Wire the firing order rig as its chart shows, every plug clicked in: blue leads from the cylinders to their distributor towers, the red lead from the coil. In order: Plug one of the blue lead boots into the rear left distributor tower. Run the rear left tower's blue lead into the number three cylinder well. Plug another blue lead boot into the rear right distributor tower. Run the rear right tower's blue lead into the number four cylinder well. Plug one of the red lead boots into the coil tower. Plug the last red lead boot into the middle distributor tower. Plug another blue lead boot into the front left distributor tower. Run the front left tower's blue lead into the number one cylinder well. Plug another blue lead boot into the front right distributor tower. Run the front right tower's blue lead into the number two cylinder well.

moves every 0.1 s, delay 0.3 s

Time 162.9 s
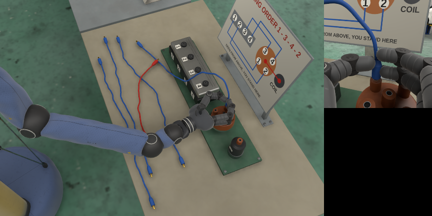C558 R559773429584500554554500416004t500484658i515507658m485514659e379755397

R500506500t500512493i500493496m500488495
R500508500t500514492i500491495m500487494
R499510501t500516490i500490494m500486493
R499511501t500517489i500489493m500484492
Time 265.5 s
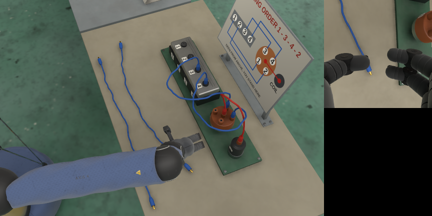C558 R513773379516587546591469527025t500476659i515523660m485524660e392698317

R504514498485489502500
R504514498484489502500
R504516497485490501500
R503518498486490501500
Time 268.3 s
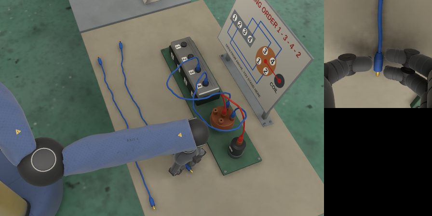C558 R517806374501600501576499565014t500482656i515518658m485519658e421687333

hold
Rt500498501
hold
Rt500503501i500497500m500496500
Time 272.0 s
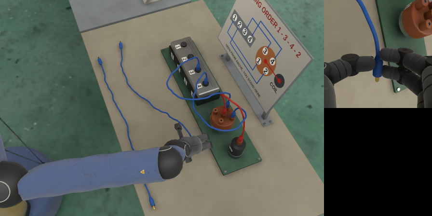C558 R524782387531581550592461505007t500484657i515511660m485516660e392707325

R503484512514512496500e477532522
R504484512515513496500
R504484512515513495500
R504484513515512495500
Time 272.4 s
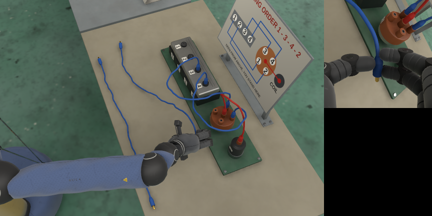C558 R527775392545567559588458480007t500484657i515511660m485516660e381720330

R504484513515512495500
R505487515515512496500
R505491516514512496500
R507494518514513495500
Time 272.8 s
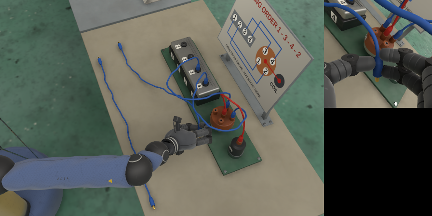C558 R529768398560550562580460455007t500484657i515511660m485516660e371733340

R507497518514513495500
R507498519515512495500
R507498520515512495500
R508499521514513496500
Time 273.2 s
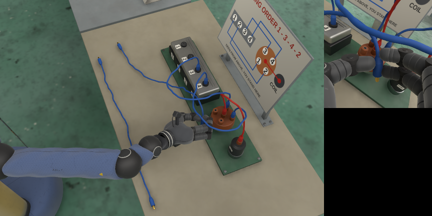C558 R533764404574534558567468433007t500485657i515511660m485516660e362746356

R508499521514513496500
R508500520514513496500
R508500520514513496500
R510502520513511496500
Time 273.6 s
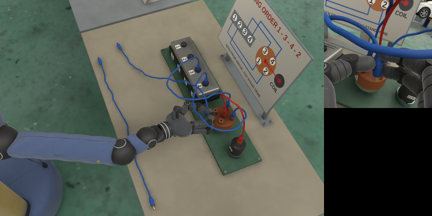C558 R537763412584519551554479419007t500485657i515511660m485516660e356756378

R512505518510509496500
R513506513507507497500
R513507510504505499500
R510506506
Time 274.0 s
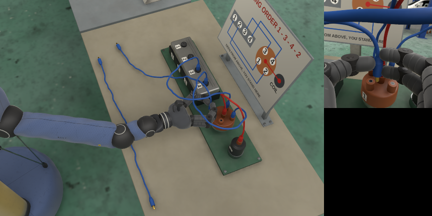C558 R542764421593504537537496407007t500485657i515511660m485516660e353762401

R506504503
R502502501
R500500501501500500500t500513493i500487493m500488493
R499498500t500511495i500489495m500489495
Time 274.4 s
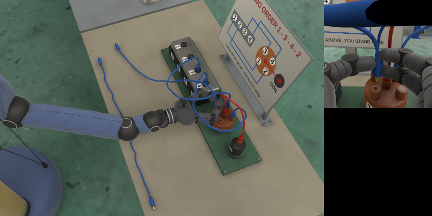C558 R548768424595500532532500405007t500485657i515511660m485516660e357762411

hold
hold
hold
R499498499
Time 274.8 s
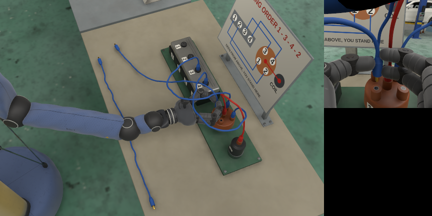C558 R548768425595500532532500405007t500484657i515511661m485516660e358762412

R499498498
hold
hold
hold
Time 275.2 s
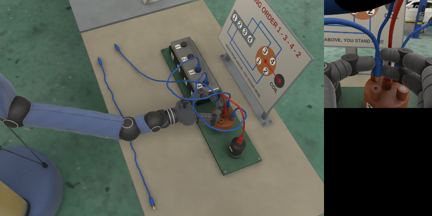C558 R548768424595500532532500405007t500484658i515511661m485516661e358762412

hold
hold
R497502500
R495505500
R495506500
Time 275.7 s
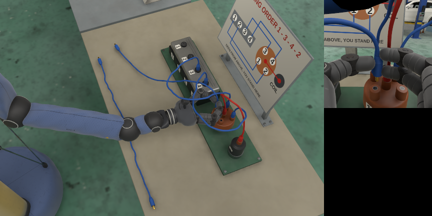C558 R548768424595500532532500405007t500484658i515511661m485516661e358762412

R496505500
R499505501
R503505502
R503504501
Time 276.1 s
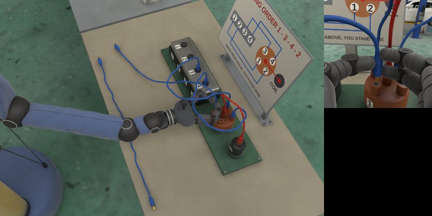C558 R547770424595500532532500405007t500484658i515511661m485516661e357762412

R500502500
R499503500
R499505500t500514492i500487492m500487493
R499505500t500515491i500485491m500486492
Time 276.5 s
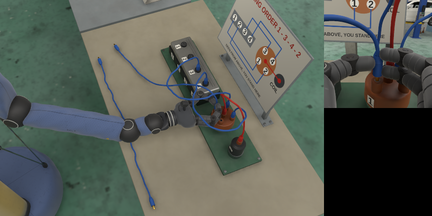C558 R548773425595500532532500405007t500484658i515511661m485516661e358762412

Rt500517490i500484490m500484491
hold
hold
hold
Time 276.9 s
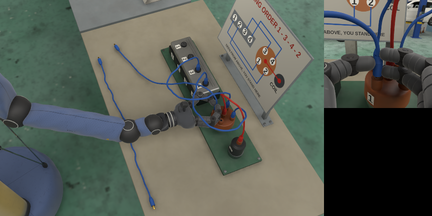C558 R548774425595500532532500405007t500484657i515511661m485516660e358762412

hold
hold
Rt500516491i500485491m500485492
Rt500510495i500491494m500490495
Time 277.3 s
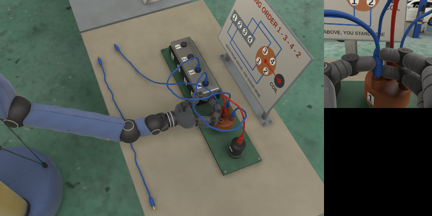C558 R548774425595500532532500405007t500485657i515511661m485516660e358762412

Rt500502499i500500498m500497498
Rt500497501i500506499m500501500
Rt500497501i500506499
Rt500497501i500505499m500500499
R499497500i500502500m500500499
R499493499
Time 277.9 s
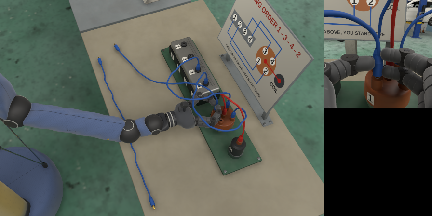C558 R548775425595500532532500405010t500483658i515514660m485517661e358762412

R499490498
R498492498
hold
Rt500501500
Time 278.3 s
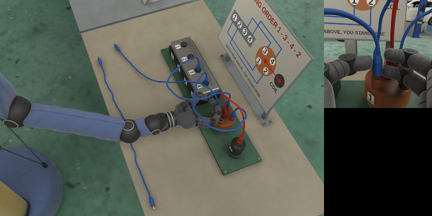C558 R548775425595501532532500405015t500481659i515518660m485518660e358762412

Rt500506500i500495500m500495500
hold
Rt500500499i500495500m500495500
Rt500498499i500495500m500501499
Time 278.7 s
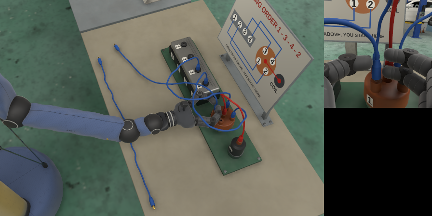C558 R548773424595500532532500405015t500480659i515518660m485518660e358762412

Ri500495500m500501499
Ri500495500
Rt500502499i500500499m500498499
Rt500508497i500497498m500494498
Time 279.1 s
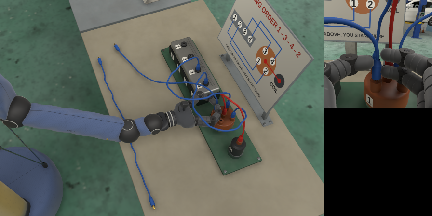C558 R548773424595500532532500405010t500481659i515512660m485515661e358762412

Rt500513493i500493495m500490495
Rt500510495i500494497m500492497
Ri500494497m500492497
R500501499t500509496i500494497
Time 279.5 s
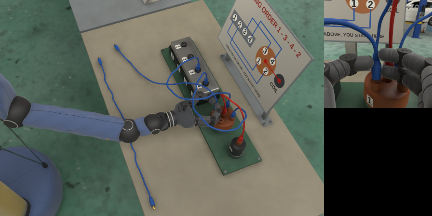C558 R548773424595500532532500405008t500482658i515510659m485515660e358762412

R500503500t500509495m500491496
R499506500t500511494i500492496m500490496
R499508500t500513493i500491495m500488495
R500509500499500500500t500514492i500490494m500487494
